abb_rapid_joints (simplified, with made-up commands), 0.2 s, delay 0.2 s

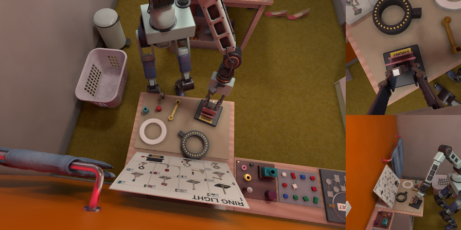R joints -8 35 20 108 -50 38 100, 536 140 855, 28 -19 -94, -58 -82 0, 34. Torso joints 318. Base. Camera 831 -93 1648, -35 5 -94, 20 98 -2
MoveAbsJ [-8.3,35.3,20.2,108.4,-50.1,38.3,99.7], v10, fine, tool0;
g_MoveTo 34.2;
Set_torso [317.9];
Set_base [0.0,0.0,0.0];

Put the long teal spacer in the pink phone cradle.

MoveAbsJ [-10.4,30.3,21.4,113.0,-48.0,39.6,102.3], v200, fine, tool0;
Set_base [-0.1,0.0,0.0];
